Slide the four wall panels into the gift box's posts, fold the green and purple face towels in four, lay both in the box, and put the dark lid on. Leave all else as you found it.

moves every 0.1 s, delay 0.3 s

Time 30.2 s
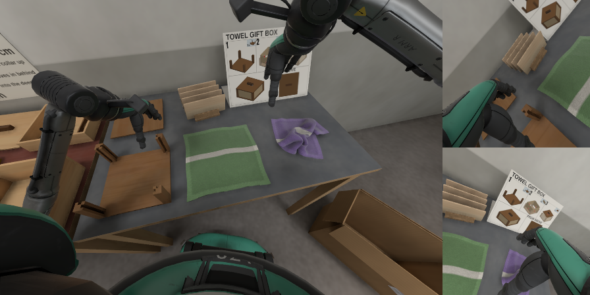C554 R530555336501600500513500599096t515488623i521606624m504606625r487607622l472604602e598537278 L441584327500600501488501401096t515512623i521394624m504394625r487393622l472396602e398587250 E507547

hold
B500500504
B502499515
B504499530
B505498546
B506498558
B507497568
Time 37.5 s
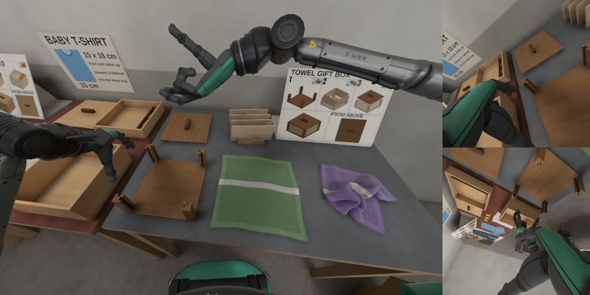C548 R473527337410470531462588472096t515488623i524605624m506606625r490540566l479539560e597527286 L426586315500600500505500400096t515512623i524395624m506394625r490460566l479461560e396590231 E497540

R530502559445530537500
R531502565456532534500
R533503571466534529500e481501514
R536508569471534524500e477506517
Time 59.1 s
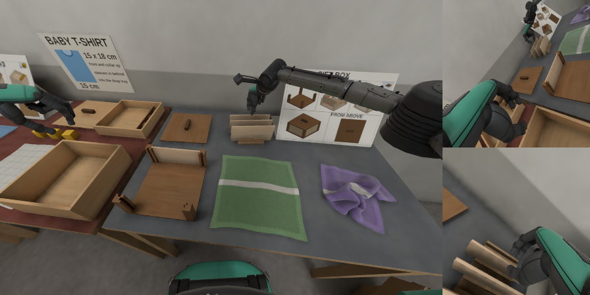C548 R534593391500600500497500600019t515530624i523564625m506564625r490540566l479539559e581535296 L389563328516598514429521433032t515477624i524429626m506430625r490460566l479461559e382570244 E497540

R499520500
R500520500
R500518500
R500513500
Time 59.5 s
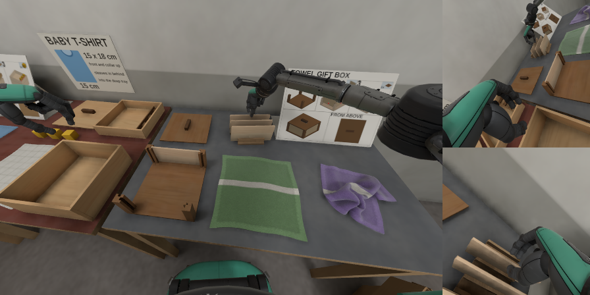C548 R534597391500600500497500600019t515530624i523564625m506564625r490540566l479539559e581537296 L389563328516598514429521433032t515477624i524429626m506430625r490460566l479461559e382570243 E497540

hold
hold
hold
Rt500507499i498496499m499495498
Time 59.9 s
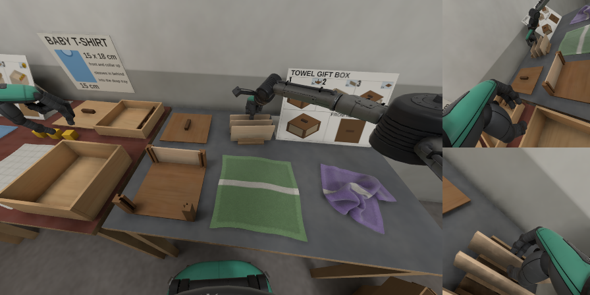C548 R534605391500600500497500600019t515530624i523564625m506564625r490540566l479539559e580540296 L389563328516598514429521433032t515477624i524429626m506430625r490460566l479461559e382570243 E497540

Rt500508499i498495499
Rt501508499i499495499m499495498
Rt501508498i500495498m499495497
Rt501508498i500495498m499495497
Rt501509497i499495498
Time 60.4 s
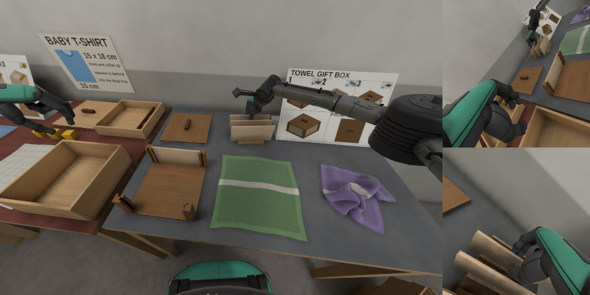C548 R534605391500600500497500600009t515536624i522560624m505559623r490540566l479539559e580540296 L389563328516598514429521433032t515477624i524429626m506430625r490460566l479461559e382570243 E497540

Rt501509497i499495498m500495497
Rt501510497
hold
hold
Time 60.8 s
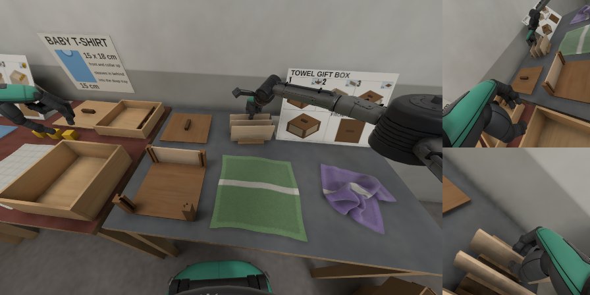C548 R534605391500600500497500600004t516539623i522557623m504557622r490540566l479539559e580540296 L389563328516598514429521433032t515477624i524429626m506430625r490460566l479461559e382570243 E497540

R501489500e502492500
R500478499
R495464496
R489456492
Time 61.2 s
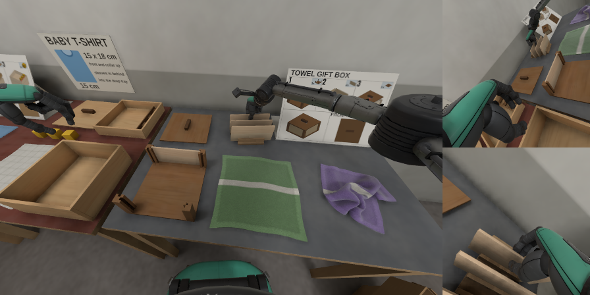C548 R534605391500600500497500600003t516539623i521557623m504557621r490540566l479539559e580540296 L389563328516598514429521433032t515477624i524429626m506430625r490460566l479461559e382570243 E497540

R482452487500498500500
R476456482500495500500e503479498
R467469475499489500500e502483498
R461482470499485500500
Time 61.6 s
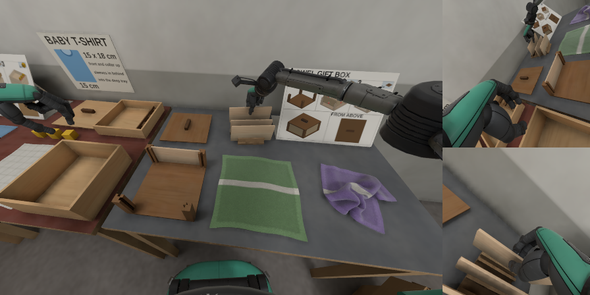C548 R531590389500600500497500600003t516539623i521557623m504556621r490540566l479539559e582532296 L389563327516598514429521433032t515477624i524429626m506430625r490460566l479461559e382570243 E497540

R456493468499481500500
R455498467499480500500
R454500467499480500500
R454500467499480500500e490499504
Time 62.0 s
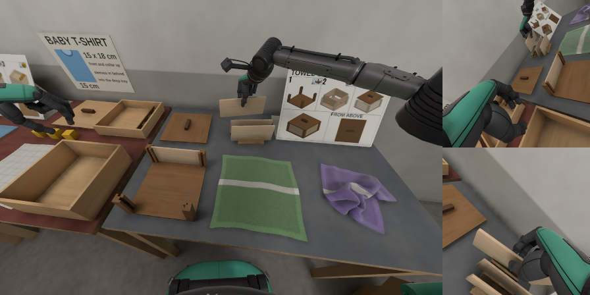C548 R517578379500600500481500598003t516539623i521557623m504556621r490540566l479539559e582528295 L389563328516598514429521433032t515477624i524429626m506430625r490460566l479461559e382570243 E497540

R454500467499480501500e489498504
R455500466499480501500
R455500466498480500500
R455500467499480500500
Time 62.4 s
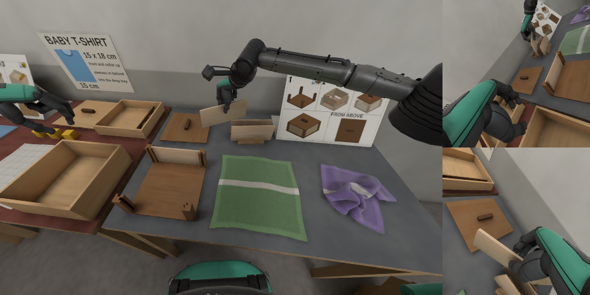C548 R498578366501600499454501589003t516539623i521557623m504556621r490540566l479539559e579528297 L389563327516598514429521433032t515477624i524429626m506430625r490460566l479461559e382570243 E497540

R454499467499480501500
R455499467499480501500e476501506
R455499467499480500500e474500505
R455500467499480500500e470502505
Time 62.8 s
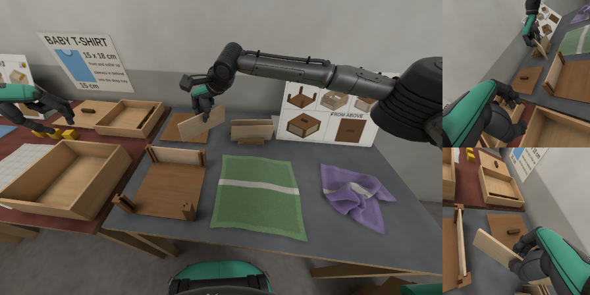C548 R479578352501600498431502573003t516539623i521557623m504556621r490540566l479539559e571529299 L389563327515598514429521433032t515477624i524429626m506430625r490460566l479461559e382570243 E497540

R454500466499480501500e469506504
R455500467499480501500e466506503
R455499467499480501500e464506501
R455499467499480501500e462506499
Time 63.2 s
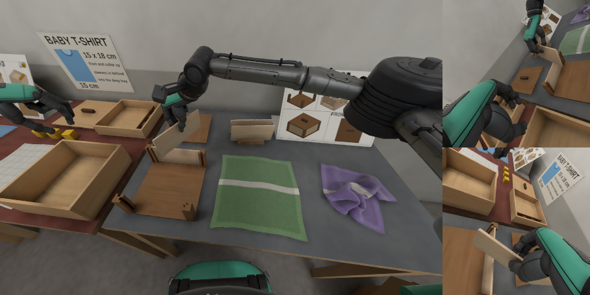C548 R463578340502600496415503553003t516539623i521557623m504556621r490540566l479539559e562529301 L389563327515598514429521433032t515477624i524429626m506430625r490460566l479461559e382570243 E497540

R456499468499481501500
R460501470499482500500
R469503477500486500500
R480506485500491501500
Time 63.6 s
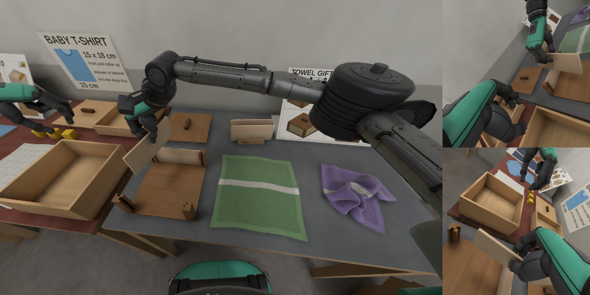C548 R442578325502600495403503524003t516539623i521557623m504556621r490540566l479539559e543532301 L389563327515598514429521433032t515477624i524429626m506430625r490460566l479461559e382570243 E497540

R491505493500496501500
hold
hold
hold
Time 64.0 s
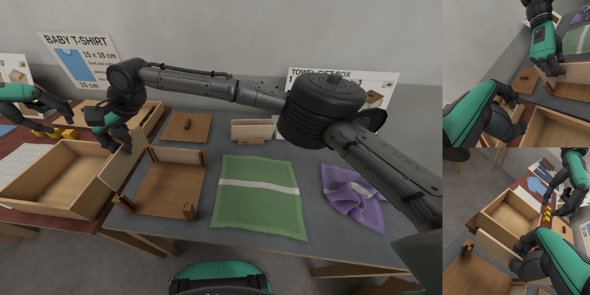C548 R431579317503600495400504507003t516539623i521557623m504556621r490540566l479539559e535534299 L389563327516598514429521433032t515477624i524429626m506430625r490460566l479461559e382570243 E497540

R500502501499500499500
R500505502499500498500
R500506502499500497500
R500505502499500497500
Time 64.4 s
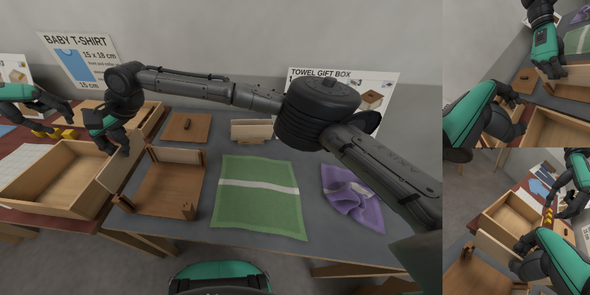C548 R430580317503600495400503506003t516539623i521557623m504556621r490540566l479539559e534535299 L389563327516598514429521433032t515477624i524429626m506430625r490460566l479461559e382570243 E497540

R500503501499500498500
hold
hold
hold
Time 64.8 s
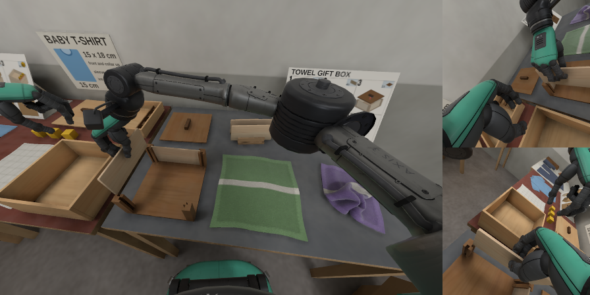C548 R431582318506600494400507506003t516539623i521557623m504556621r490540566l479539559e532536298 L389563327516598514429521433032t515477624i524429626m506430625r490460566l479461559e382570243 E497540

R501500500
R501502500
R501505499
R500507499
R500508500
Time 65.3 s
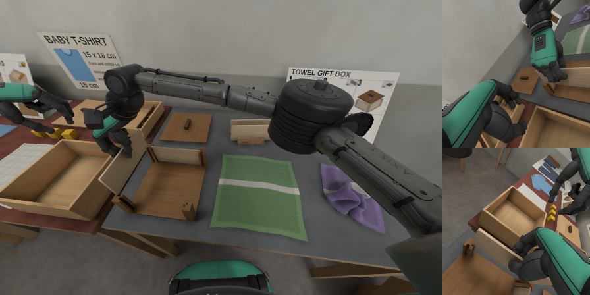C548 R431583318507600493400507506003t516539623i521557623m504556621r490540566l479539559e531536298 L389563327516598514429521433032t515477624i524429626m506430625r490460566l479461559e382570243 E497540

R500508500
hold
hold
hold
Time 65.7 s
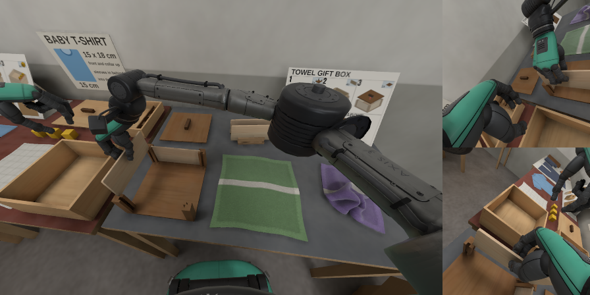C548 R431586318507600493400508506003t516539623i521557623m504556621r490540566l479539559e532538298 L389563327516598514429521433032t515477624i524429626m506430625r490460566l479461559e382570243 E497540

R500510500
R500521500e498507499
R500533500499500499500e498513497
R500536501e498516496
R500535500e498517497
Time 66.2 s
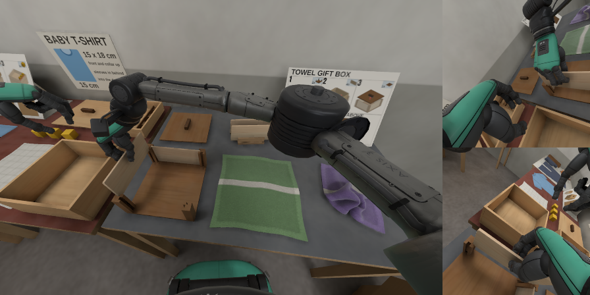C548 R431589318507600493400508506003t516539623i521557623m504556621r490540566l479539559e531540298 L389563327516598514429521433032t515477624i524429626m506430625r490460566l479461559e382570243 E497540

R500526500
R500514500
hold
hold
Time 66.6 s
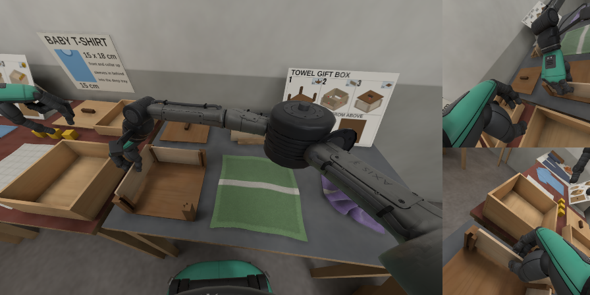C548 R431602318508599492401509506003t516539623i521557623m504556621r490540566l479539559e530545297 L389563327516598514429521433032t515477624i524429626m506430625r490460566l479461559e382570243 E497540

hold
Rt501507498i500497499m500497499
R501500500t500502500i500499500m500499500
R501499500t500499500i500501500m500501500
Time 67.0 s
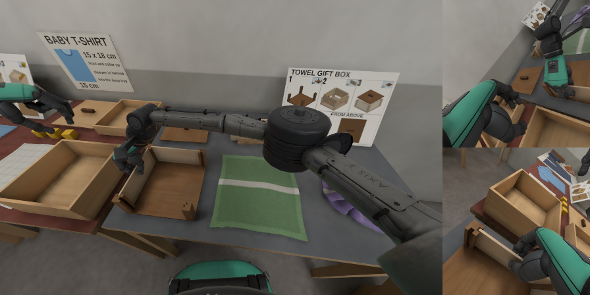C548 R431605318508599492401508506003t516539624i521557623m504556621r490540566l479539559e530546297 L389563327516598514429521433032t515477624i524429626m506430625r490460566l479461559e382570243 E497540

R500497500t500499500
R500489500t500498500i500502500m500502500
R502479501
R509468505501503500500
R517465510501507500500t500495500i501502501m501502502
R530474518501513500500i501502501m501503502e533481509
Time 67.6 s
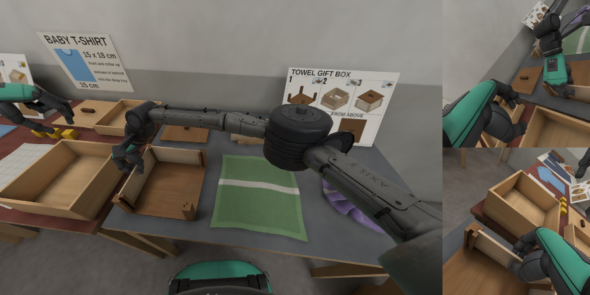C548 R431601318508599492401508506008t516536624i521559623m504558621r490540566l479539559e531544297 L389563327516598514429521433032t515477624i524429626m506430625r490460566l479461559e382570243 E497540

R542489525501517500500t500495500m501503503e542486509
R548498529501519500500i501502501m501502502e545490507
R548501529501520500500m501502502e544493503
R547499530501520500500i501502501e541492500
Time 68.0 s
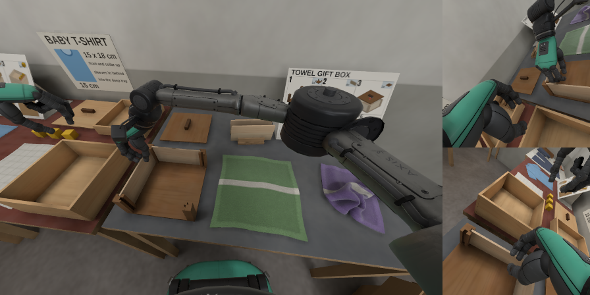C548 R440592323507600493402508519014t516532624i522561624m505561623r490540566l479539559e538539300 L389563327516598514429521433032t515477624i524429626m506430625r490460566l479461559e382570244 E497540

R547499529501519500500e539493498
R548500529501519500500t500499500e536494497
R548500529502520499500m500501500
R548499530502520499500
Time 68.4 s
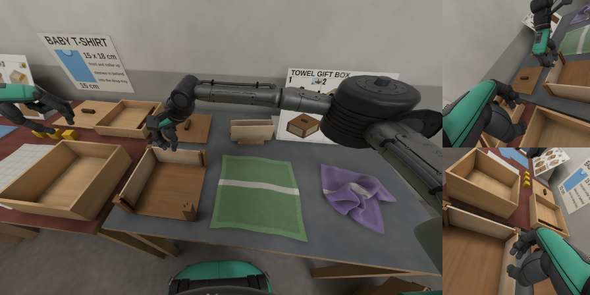C548 R459592335504600493411507545018t515531624i523563625m506563625r490540566l479539559e556536301 L389563328516598514429521433032t515477624i524429626m506430625r490460566l479461559e382570243 E497540

R547499529502519500500
R547499529501519500500
R547500529501519500500e525496491
R548499529501520499500
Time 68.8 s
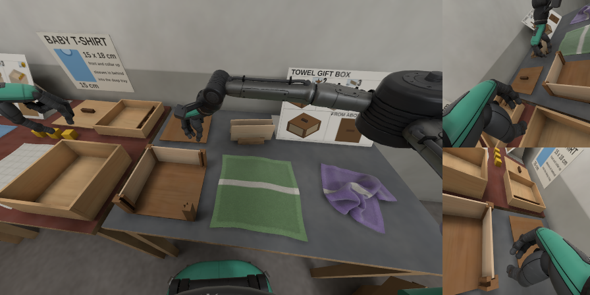C548 R481591348502600495429505570019t515530624i524564625m506564625r490540566l479539559e574533299 L389563327516598514429521433032t515477624i524429626m506430625r490460566l479461559e382570243 E497540

R548499529502520499500
R547500529502520499500
R547500529502519500500
R547499529502519500500e512498494
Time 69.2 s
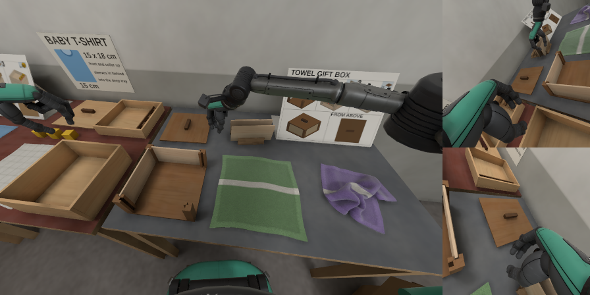C548 R498591359501600496448504585019t515530624i524564625m506564625r490540566l479539559e581532296 L389563327516598514429521433032t515477624i524429626m506430625r490460566l479461559e382570243 E497540

R547499529501519500500e510498495
R545499528501519500500e507498496
R542500526502518500500e505500497
R532503520502513500500
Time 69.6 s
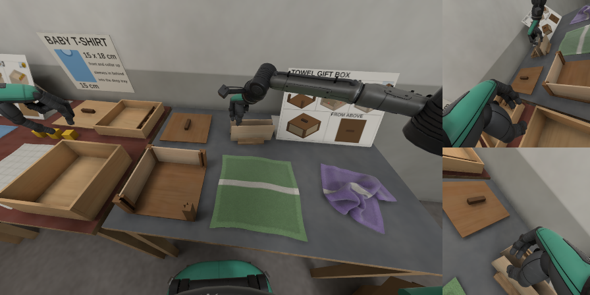C548 R520591372500600498476502597019t515530624i524564625m506564625r490540566l479539559e588532293 L389563328516598514429521433032t515477624i524429626m506430625r490460566l479461559e382570243 E497540

R521508512501508499500
R509507505500504499500
R502503502
hold
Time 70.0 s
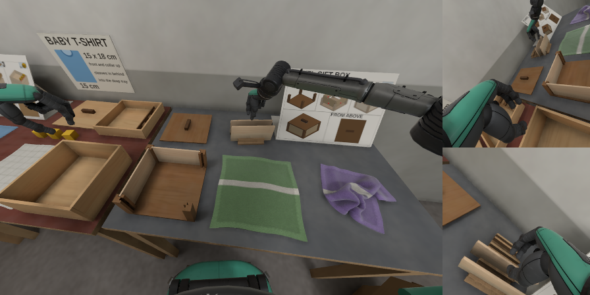C548 R533592380499600500495500600019t515530624i524564625m506564625r490540566l479539559e590532292 L389563328515598514429521433032t515477624i524429626m506430625r490460566l479461559e382570243 E497540

hold
R500506500
R499514500
R499519500
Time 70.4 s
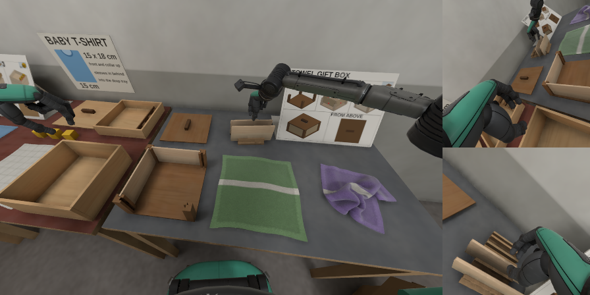C548 R534594381500600500497500600019t515530624i524564625m506564625r490540566l479539559e590533292 L389563328516598514429521433032t515477624i524429626m506430625r490460566l479461559e382570243 E497540

R499519500
R500518500
R500516500
R501510500
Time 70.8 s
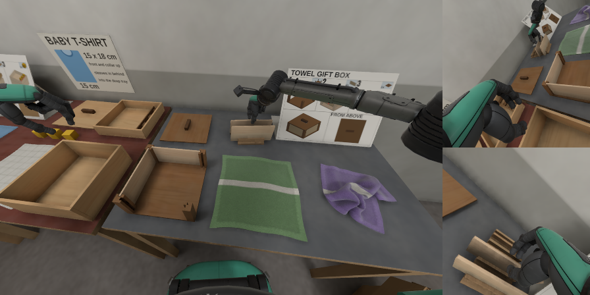C548 R534600381500600500497500600019t515530624i524564625m506564625r490540566l479539559e589536292 L389563328516598514429521433032t515477624i524429626m506430625r490460566l479461559e382570243 E497540

hold
hold
hold
Rt500503501i498498500m499497500
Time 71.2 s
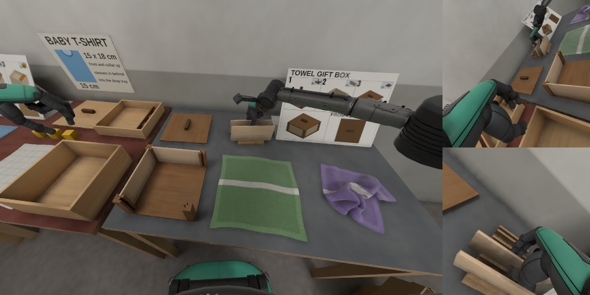C548 R534605381500600500497500600019t515530624i524564625m506564625r490540566l479539559e588538293 L389563328516598514429521433032t515477624i524429626m506430625r490460566l479461559e382570243 E497540

Rt500507499i498495498m499495498
Rt500508499m499495498
Rt501509498i499495498m499495498
Rt501508498i500495498m499495497
Rt501508498i500495498m500495497
Rt501508498i500495498m500495498
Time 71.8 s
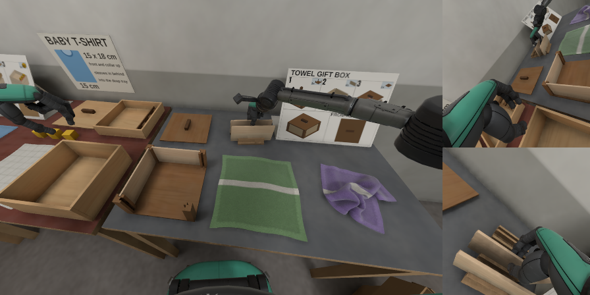C548 R534605381500600500497500600008t515536623i522559623m505559623r490540566l479539559e588538293 L389563328516598514429521433032t515477624i524429626m506430625r490460566l479461559e382570243 E497540

Rt501509497i500495498m500495497
Rt500509497
hold
Ri499495498
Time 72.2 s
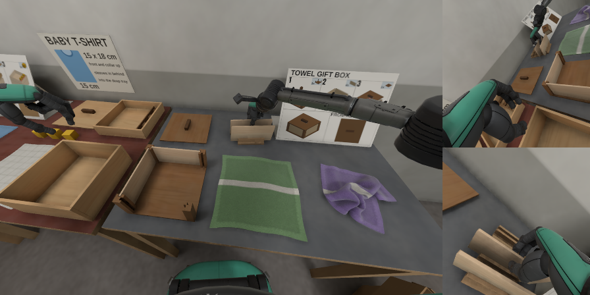C548 R534605381500600500497500600003t516539623i522557623m504557622r490540566l479539559e588538293 L389563328516598514429521433032t515477624i524429626m506430625r490460566l479461559e382570243 E497540

hold
R500498500
R500489500
R499479500e502489500
R496470499500497500500e503485499
R490466497500494500500e502485499
R481463495500488500500e499486500
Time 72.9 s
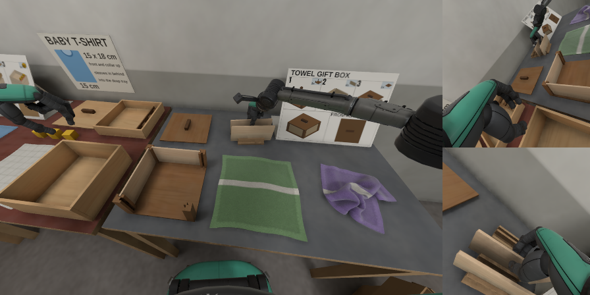C548 R534603381500600500497500600003t515539623i522557623m504557622r490540566l479539559e588538292 L389563328516598514429521433032t515477624i524429626m506430625r490460566l479461559e382570243 E497540

R474466492499483500500e497489501
R471470488499480500500e497490501
R471475483499480500500
R473481478499480501500
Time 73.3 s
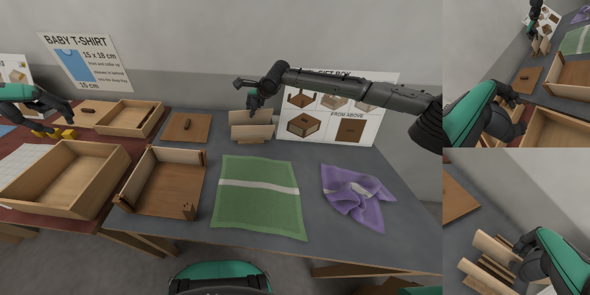C548 R529588380500600500485500599003t515539623i522557622m504556621r490540566l479539559e588531292 L389563327515598514429521433032t515477624i524429626m506430625r490460566l479461559e382570243 E497540

R474488471499481501500
R476495466499481501500
R476497462499480500500
R477500461499480500500e505500497
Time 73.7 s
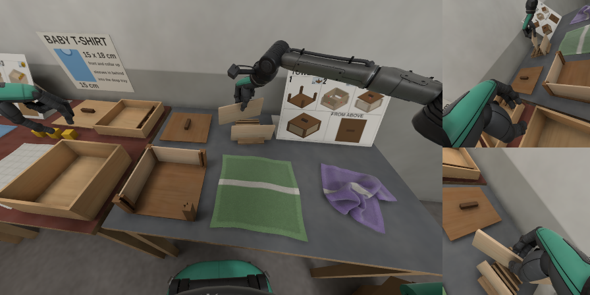C548 R517579372500600498458502591003t515539623i522557622m504556621r490540566l479539559e589528292 L389563327516598514429521433032t515477624i524429626m506430625r490460566l479461559e382570243 E497540

R477500461499480500500e506499496
R477500461498481501500e503500498
R476500460498481501500
R476499460499480500500
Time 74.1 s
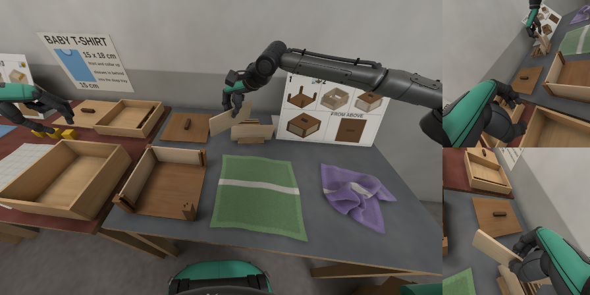C548 R507578357501600498435502576003t515539623i522557622m504556621r490540566l479539559e591529291 L389563327516598514429521433032t515477624i524429626m506430625r490460566l479461559e382570243 E497540

R477500460499480500500
R477500461499480500500
R477500461498481501500
R476499460498481500500e492500505
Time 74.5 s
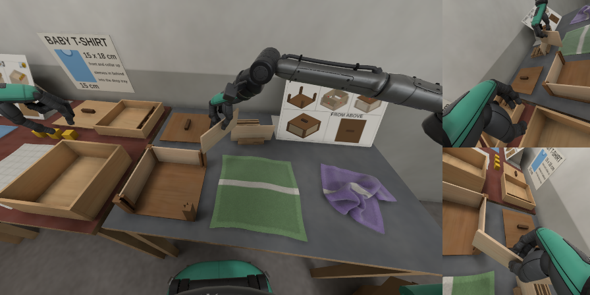C548 R497578341502600497417503555003t515539623i522557622m504556621r490540566l479539559e591530291 L389563328516598514429521433032t515477624i524429626m506430625r490460566l479461559e382570243 E497540

R477499461499481500500e489499506
R477500462499481500500e487501507
R479500465499482501500e486503507
R484504473499486501500
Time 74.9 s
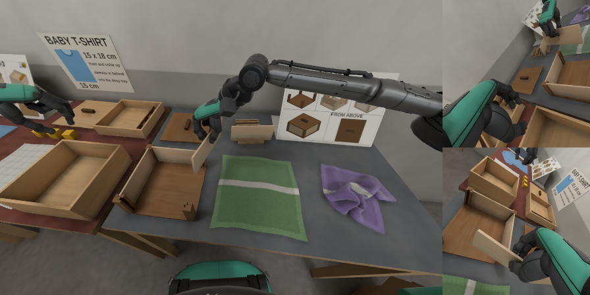C548 R488578325502600496405504531003t515539623i522557622m504556621r490540566l479539559e588531293 L389563327516598514429521433032t515477624i524429626m506430625r490460566l479461559e382570243 E497540

R490506482499491500500
R495506491499496500500
hold
R500500500
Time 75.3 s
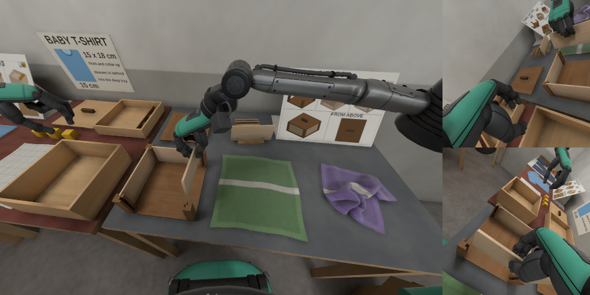C548 R480579313503600496400503508003t515539623i522557622m504556621r490540566l479539559e584532295 L389563327516598514429521433032t515477624i524429626m506430625r490460566l479461559e382570243 E497540

hold
hold
hold
hold
R500500501
